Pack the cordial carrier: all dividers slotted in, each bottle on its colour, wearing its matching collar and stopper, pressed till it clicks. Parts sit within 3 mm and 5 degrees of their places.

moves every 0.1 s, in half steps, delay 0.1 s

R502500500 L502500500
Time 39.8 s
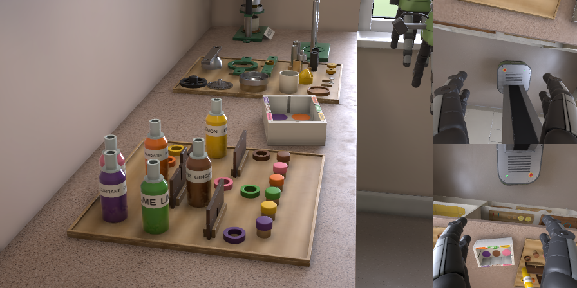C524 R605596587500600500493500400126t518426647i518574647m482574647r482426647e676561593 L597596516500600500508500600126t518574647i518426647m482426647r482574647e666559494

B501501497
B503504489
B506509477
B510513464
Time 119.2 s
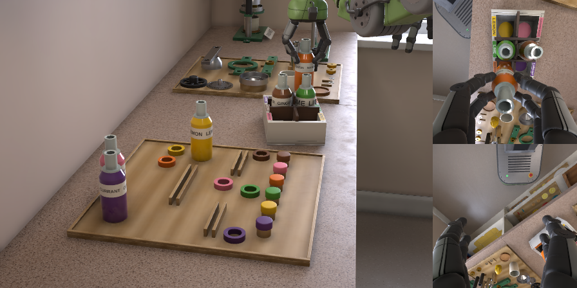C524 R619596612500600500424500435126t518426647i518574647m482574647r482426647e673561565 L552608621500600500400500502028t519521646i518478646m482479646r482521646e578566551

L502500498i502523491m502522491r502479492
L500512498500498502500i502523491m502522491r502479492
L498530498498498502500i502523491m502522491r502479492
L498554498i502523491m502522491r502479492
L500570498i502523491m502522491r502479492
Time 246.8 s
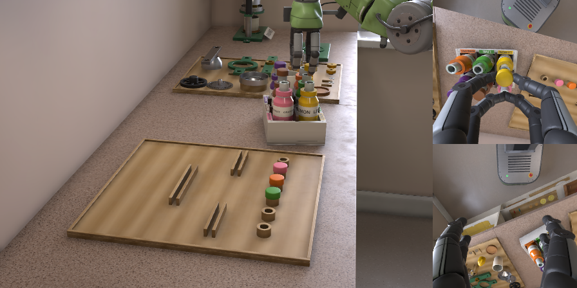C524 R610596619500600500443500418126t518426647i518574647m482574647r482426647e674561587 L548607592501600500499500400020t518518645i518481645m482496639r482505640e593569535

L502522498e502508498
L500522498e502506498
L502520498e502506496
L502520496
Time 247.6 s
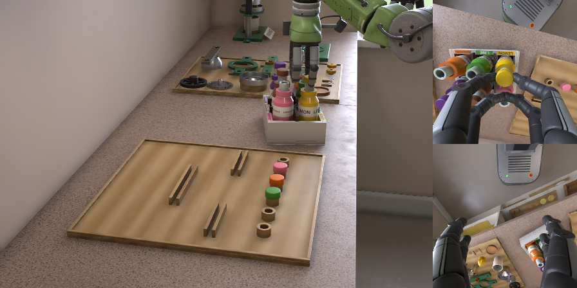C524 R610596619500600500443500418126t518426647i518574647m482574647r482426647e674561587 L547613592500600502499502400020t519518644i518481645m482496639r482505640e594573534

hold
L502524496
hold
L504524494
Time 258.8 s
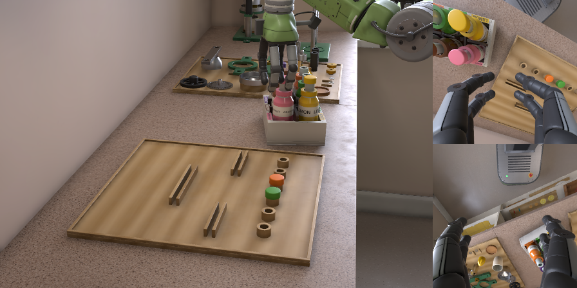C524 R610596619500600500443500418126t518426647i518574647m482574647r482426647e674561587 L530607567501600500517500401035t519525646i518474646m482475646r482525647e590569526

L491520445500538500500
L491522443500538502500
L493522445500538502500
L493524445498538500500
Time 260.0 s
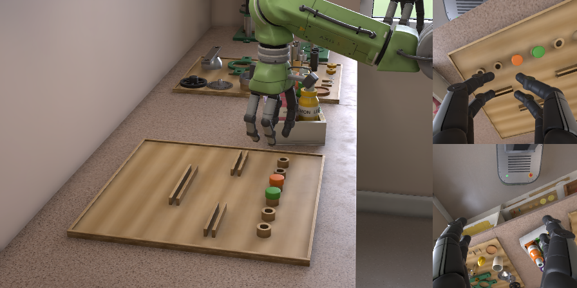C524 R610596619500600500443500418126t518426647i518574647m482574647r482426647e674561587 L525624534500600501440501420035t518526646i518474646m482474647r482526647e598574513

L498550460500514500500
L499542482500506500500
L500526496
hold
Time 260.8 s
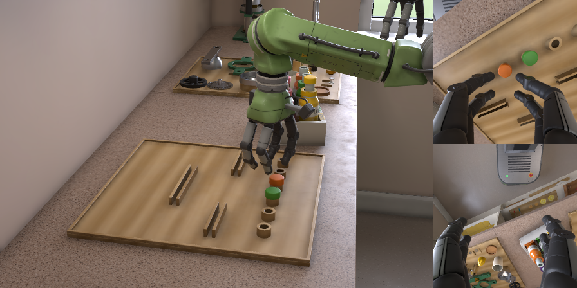C524 R610596619500600500443500418126t518426647i518574647m482574647r482426647e674561587 L524634527500600500433500426035t518526646i518474646m482474647r482526647e599578511

L502540498
L500532500
L502518500
hold
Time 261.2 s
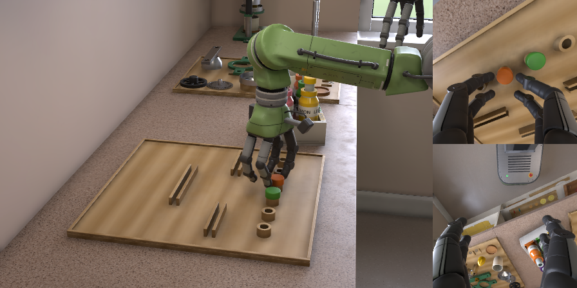C524 R610596619500600500443500418126t518426647i518574647m482574647r482426647e674561588 L524642527501600500433500426035t518526646i518474646m482474647r482526647e600580511

hold
hold
Lt500498500i500502500m500503500r500497500
Lt500493500i500507500m500508500r500491500
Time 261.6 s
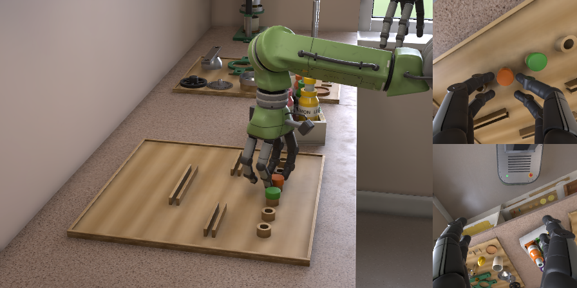C524 R610596619500600500443500418126t518426647i518574647m482574647r482426647e674561587 L525642527500600500433500426035t518526646i518474646m482474647r482526647e600580511

Lt500489500i500511500m500512500r500488500
Lt500490500i500510500m500507500r500495500
Lt500502500i500499500m500505500r500495500
Lt500491496i500515495m500512495r500487495
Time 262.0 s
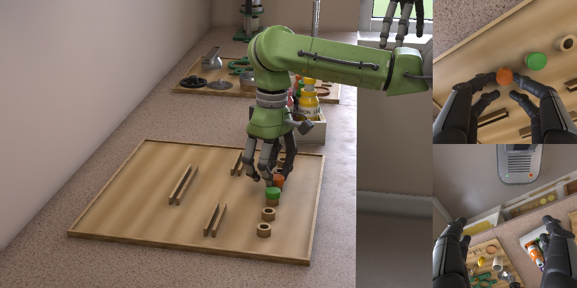C524 R610596619500600500443500418126t518426647i518574647m482574647r482426647e674561588 L525642527500600500433500426024t518519647i518479647m482484647r482516647e600580511

Lt500471485i500540477m500536478r500463477
Lt500457472i500555456m500548457r500451456
L502496498t500455467i500557449m500544456r500456456
L502478500i500557448m500544457r500456457
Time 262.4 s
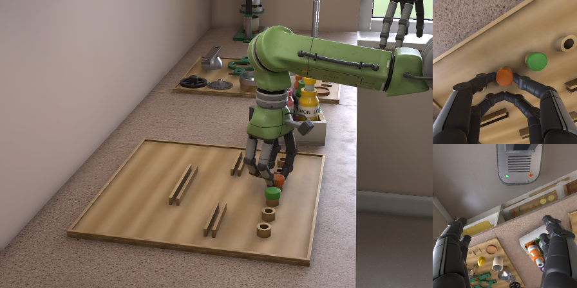C524 R610596619500600500443500418126t518426647i518574647m482574647r482426647e674561588 L525642527500600500433500426020t518517646i518481646m482495641r482504641e600580511

L504458504i500558448m500544458r500456458
L510440527500504500500t501457469
L521436551500508500500
L530436574500518500500
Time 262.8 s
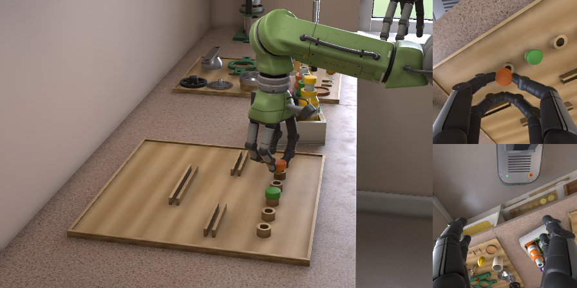C524 R610596619500600500443500418126t518426647i518574647m482574647r482426647e674561587 L526633530500600500432500427020t518516645i518480646m482496641r482504641e600578511

L533438584500528500500
L533444584500534500500
L531452578500538498500
L530456574500540498500
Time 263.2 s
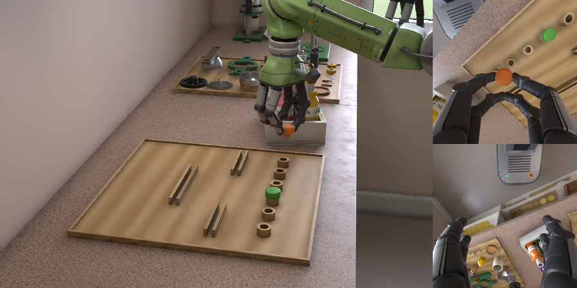C524 R610596619500600500443500418126t518426647i518574647m482574647r482426647e674561588 L532621547499600499419499442020t519516645i518480646m482496641r482504641e600574514

L526456574502540498500
L528458574502540500500
L527460576502540500500
L527462578500540500500
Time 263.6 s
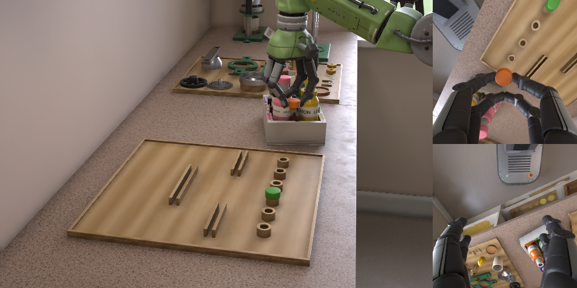C524 R610596619500600500443500418126t518426647i518574647m482574647r482426647e674561587 L537613563500600500406499467020t519516645i518480646m482496641r482504641e598570519

L525464578500538500500
L527468578502538498500
L525470580502540498500
L525470580502540500500
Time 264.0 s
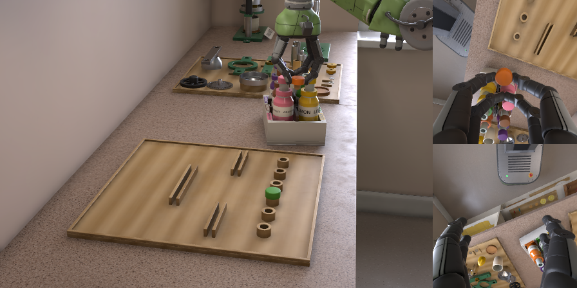C524 R610596619500600500443500418126t518426647i518574647m482574647r482426647e674561587 L542606579500600500400500494020t519516645i518480646m482496641r482504641e596565526

L525472580502540500500
L527474582500540500500
L527474584500540500500t500458471i500558447
L527476586502538500500
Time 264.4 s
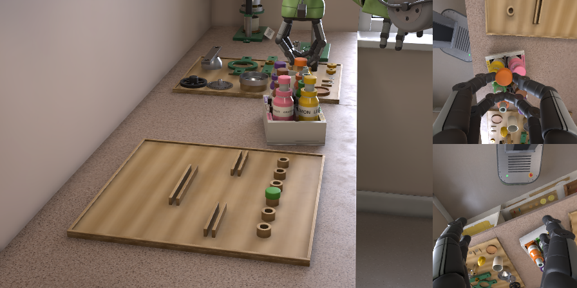C524 R610596619500600500443500418126t518426647i518574647m482574647r482426647e674561587 L547601596500600499403500523020t519516645i518480646m482496641r482504641e593559536

L527478588502538500500
L528480592502532500500
L528488592502526500500
L521508575502516500500
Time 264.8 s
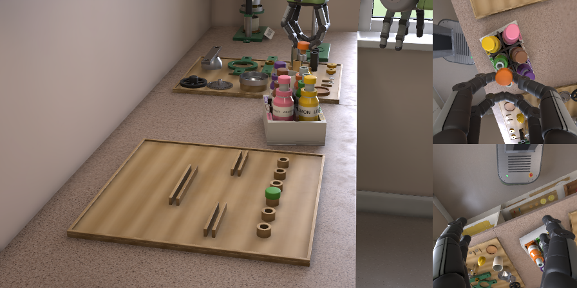C524 R610596619500600500443500418126t518426647i518574647m482574647r482426647e674561587 L552597615500600499411501546020t519516645i518480646m482496641r482504641e590553549

L515528553
L509542525
L502542504
L500528496
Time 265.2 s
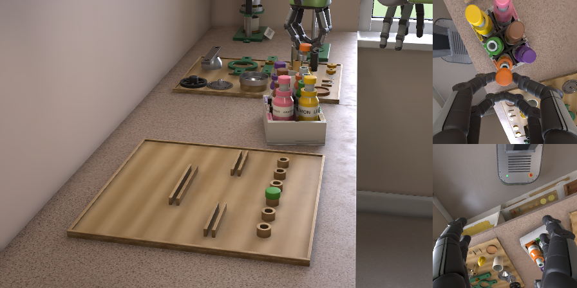C524 R610596620500600500443500418126t518426647i518574647m482574647r482426647e674561587 L554603625500600499414501551020t519516645i518480646m482496641r482504641e590552558

hold
L500500496502500500500
hold
L500500498
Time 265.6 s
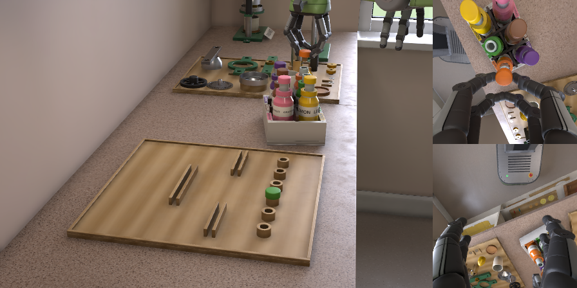C524 R610596619500600500443500418126t518426647i518574647m482574647r482426647e674561587 L554605625500600500414500551020t519516645i518480646m482496641r482504641e590554557

L500508498
L500516500498500502500
L500522498
L502524498
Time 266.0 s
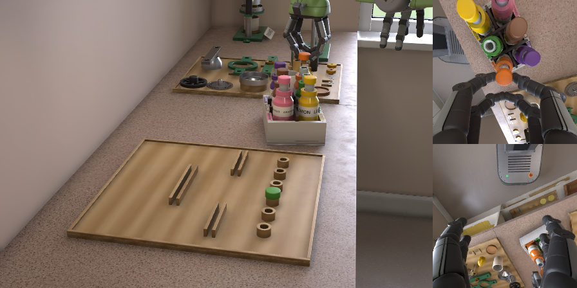C524 R610596619500600500443500418126t518426647i518574647m482574647r482426647e674561587 L554608625499600499414500551020t519516645i518480646m482496641r482504641e590555557

L502522498
L502520498
L500520496i501558446
L500524494
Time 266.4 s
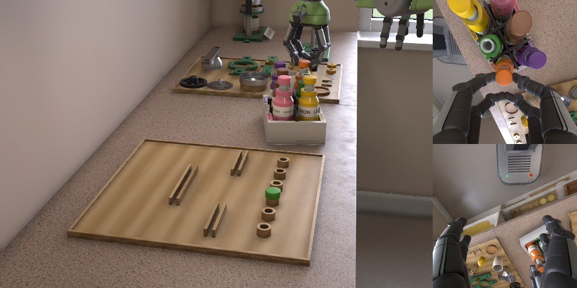C524 R610596619500600500443500418126t518426647i518574647m482574647r482426647e674561587 L554612625499600499414500551020t519516645i518480646m482496641r482504641e590557557

L502528494
L502534492i501558449
L502534492t500457469i500558452
hold
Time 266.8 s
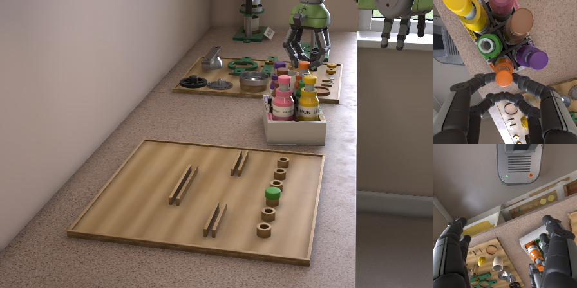C524 R610596619500600500443500418126t518426647i518574647m482574647r482426647e674561587 L554614625498600500414498551020t519516644i518480644m482496641r482504641e590558558

hold
L502518492498500496500t500476489i500537483m500527483r500473483
L502508494t500501500i500501500m500501500r500499500
L502508494t500501500i500500501m500499500r500501500
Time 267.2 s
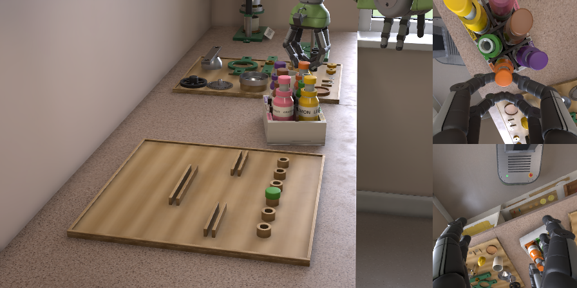C524 R610596619500600500443500418126t518426647i518574647m482574647r482426647e674561588 L554613625498600498414499551021t519516644i518479645m482495642r482505642e590558558

Lt500501500i500499500
Lt500501500m500500499r500500499
L502496496t500501500i500499500m500499500r500501500
L502476496t500506500i500495500m500489502r500511502
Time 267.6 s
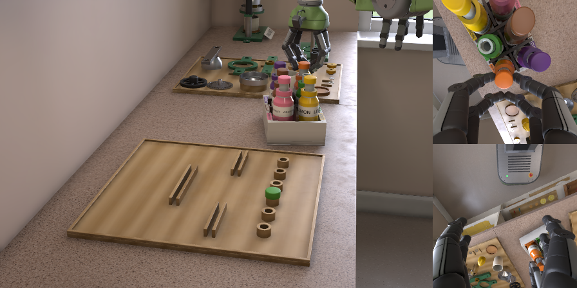C524 R610596620500600500443500418126t518426647i518574647m482574647r482426647e674561587 L554615625500600498414501551027t519520645i518477645m482493642r482507642e590558557

L500456496t500508501i500492501m500485503r500515503
L499444486i500495501m500486503r500514503
L496442472t500502501i500499501m500491502r500510502
L487454443500504500500t500499501i500502501m500495502
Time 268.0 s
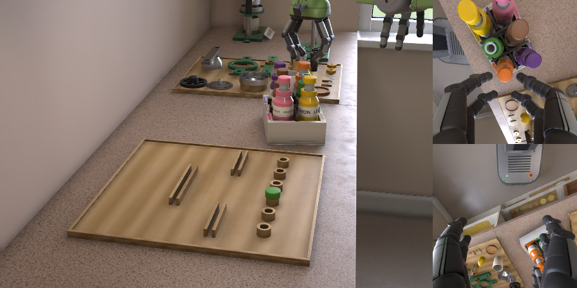C524 R610596620500600500443500418126t518426647i518574647m482574647r482426647e674561587 L554606623499600499414500551041t519527646i518471646m482478645r482521645e590556557

L481470419500508500500i500504501m500497501r500503501
L478490396500514498500i500503500
L475504384498518500500
L473514380498524500500m500499500
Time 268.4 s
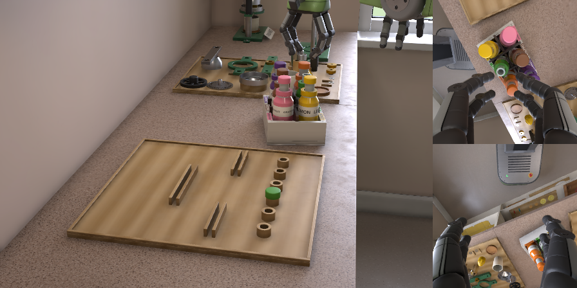C524 R610596619500600500443500418126t518426647i518574647m482574647r482426647e674561587 L550601607500600500418500557036t519526647i518474647m482475646r482525646e591556546

L475518382498528500500
L475522382498532500500
L475524382498532500500
L475526382498530500500
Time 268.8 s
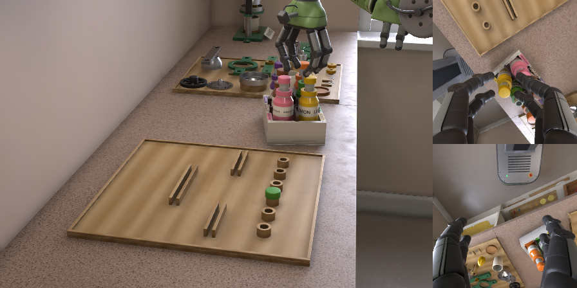C524 R610596619500600500443500418126t518426647i518574647m482574647r482426647e674561587 L545605583499600500430500572036t519526647i518474646m482474646r482526647e596560530

L473526384498530500500
L475528384498530500500
L475530384500530500500
L475532384500530500500
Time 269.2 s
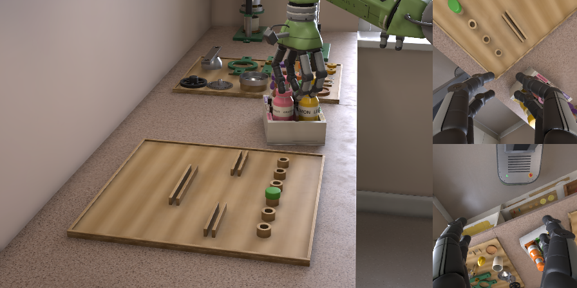C524 R610596619500600500443500418126t518426647i518574647m482574647r482426647e674561587 L540610559500600500447500585036t519526647i518474646m482474646r482526647e602562518

L475534386498530500500
L475536388498530500500
L475538390498530500500
L477542390498528502500
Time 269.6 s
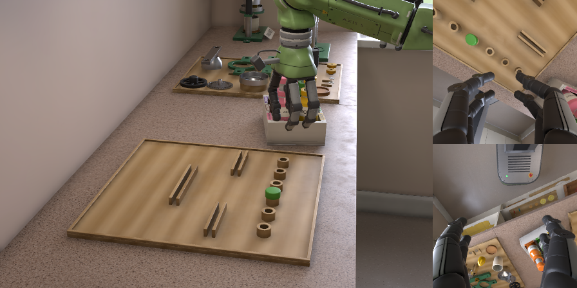C524 R610596619500600500443500418126t518426647i518574647m482574647r482426647e674561588 L535617536500600501466500594036t519526647i518474646m482474646r482526647e607563511

L477544392498524502500
L480546403498516502500
L481546419498510502500
L489548451
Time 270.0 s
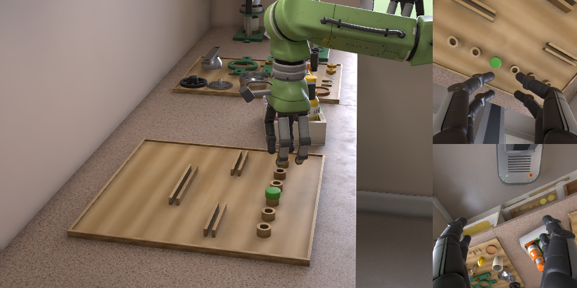C524 R610596619500600500443500418126t518426647i518574647m482574647r482426647e674561588 L531627515500600500481500598036t519526647i518474646m482474646r482526647e607565508

L495544480
L500526496
L502508500500500500500
hold
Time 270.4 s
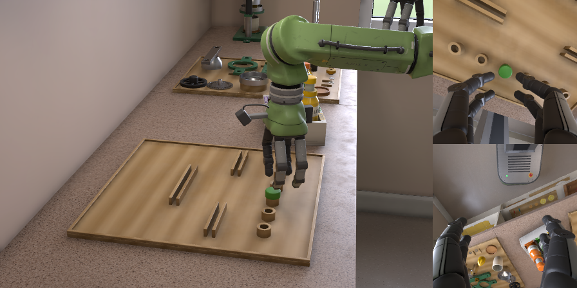C524 R610596619500600500443500418126t518426647i518574647m482574647r482426647e674561588 L529634511500600500482500598036t519526647i518474646m482474646r482526647e606568508

hold
L502518498
L502536498
L502540500
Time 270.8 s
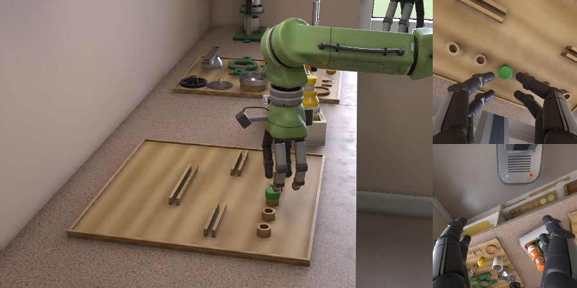C524 R610596619500600500443500418126t518426647i518574647m482574647r482426647e674561588 L530636511500600500482500598036t519526647i518474646m482474646r482526647e606569508

L502532500
L502518500
hold
hold
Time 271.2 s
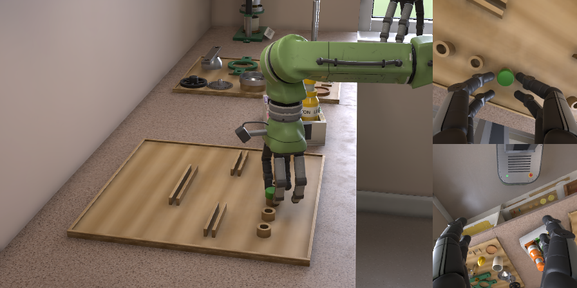C524 R610596619500600500443500418126t518426647i518574647m482574647r482426647e674561588 L529642511500600500482500598036t519526647i518474646m482474646r482526647e606571508

hold
Lt500495500i500505500m500505500r500495500
L502500500t500489500i500511500m500511500r500489500
Lt500489500i500512500m500512500r500488500
Lt500495498i500508497m500508497r500492497
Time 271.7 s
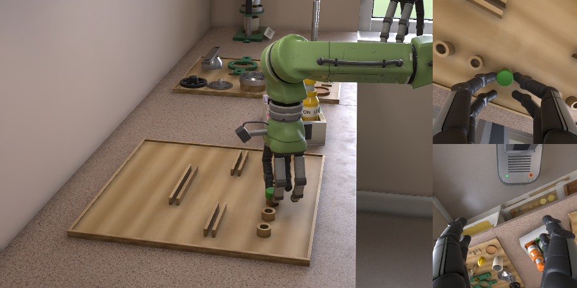C524 R610596619500600500443500418126t518426647i518574647m482574647r482426647e674561588 L530642511500600500482500598025t519520647i518479647m482481647r482519647e606571508

Lt500478489i500533483m500529484r500471484
Lt499463475i500551461m500544465r500456464
Lt499456468i500556450m500543460r500457459
Lt500458469m500540464r500460464
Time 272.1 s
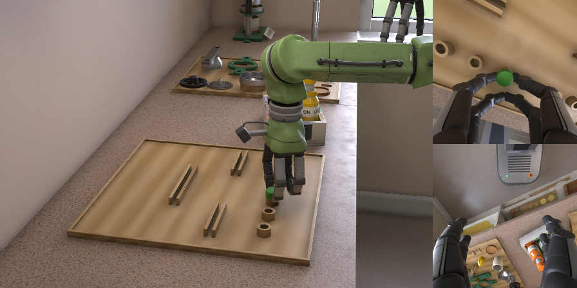C524 R610596619500600500443500418126t518426647i518574647m482574647r482426647e674561588 L530642511500600500482500598021t518518646i518481646m482495640r482504640e606571508

L504488500t501456468i500558449m500541463r500459463
L504468500t501457469
L507452512i500558448
L514446537
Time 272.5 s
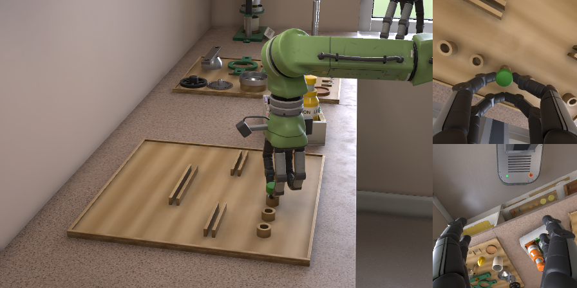C524 R610596619500600500443500418126t518426647i518574647m482574647r482426647e674561588 L530638511500600500482500598020t519517645i518480646m482495640r482504640e606570508

L522446563500504500500
L529446584500508500500
L532446596500512500500
L534448600500514498500
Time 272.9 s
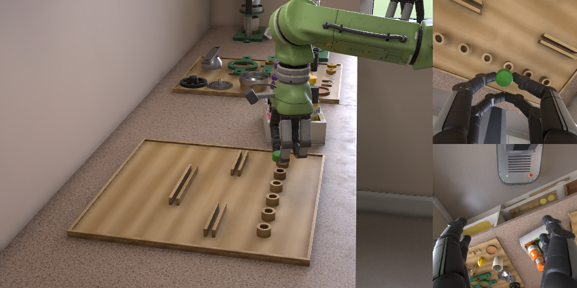C524 R610596619500600500443500418126t518426647i518574647m482574647r482426647e674561588 L533629523499600500485500599020t519517645i518480646m482495640r482504640e609567509

L532448600502518498500e493492512
L532450602502518498500e487494515
L532452602502518500500e483492521
L532452602500518500500e478486527
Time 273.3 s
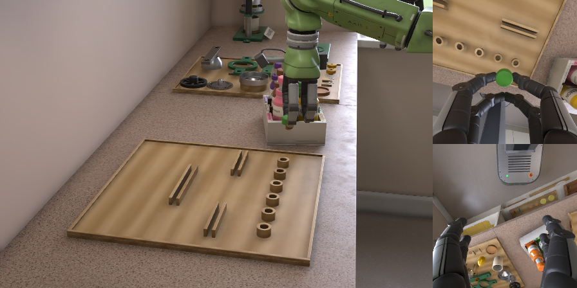C524 R610596619500600500443500418126t518426647i518574647m482574647r482426647e674561588 L540617546500600499497501600020t519517645i518480646m482495640r482504640e609565511

L532454602500518498500e474488532
L532456604502518498500
L532456604502518500500
L532456604502518500500
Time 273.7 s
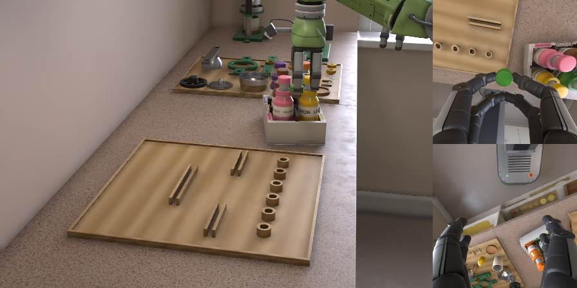C524 R610596619500600500443500418126t518426647i518574647m482574647r482426647e674561588 L546608567500600499510501599020t519517645i518480646m482495640r482504640e604562517

L532458604502518500500
L532460604502518498500
L530466602502514498500
L528472596502510500500
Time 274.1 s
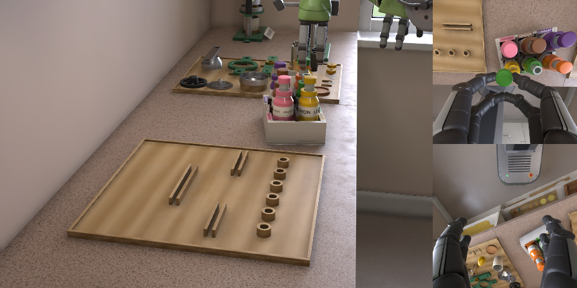C524 R610596619500600500443500418126t518426647i518574647m482574647r482426647e674561587 L552600589500600499523501597020t519517645i518480646m482495640r482504640e599557529

L525490580502506500500
L518512559502504500500
L510532533t499458470
L503540512
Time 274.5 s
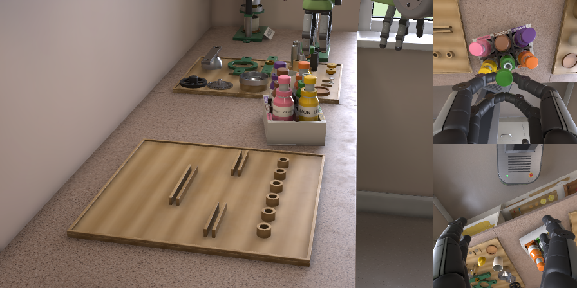C524 R610596620500600500443500418126t518426647i518574647m482574647r482426647e674561587 L556600605500600499527501596020t519517645i518480646m482495640r482504640e596554540

L500534500
L500518496
hold
hold
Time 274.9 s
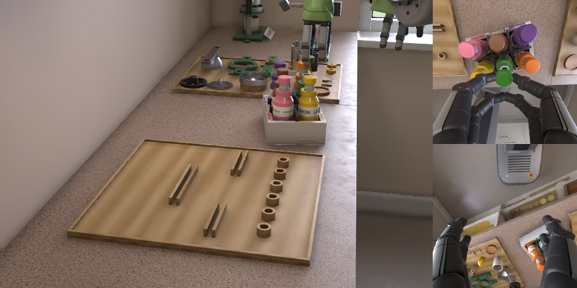C524 R610596619500600500443500418126t518426647i518574647m482574647r482426647e674561587 L557605606500600500527500596020t518517645i518480646m482495640r482504640e596558541

hold
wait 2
L500500496
hold
hold
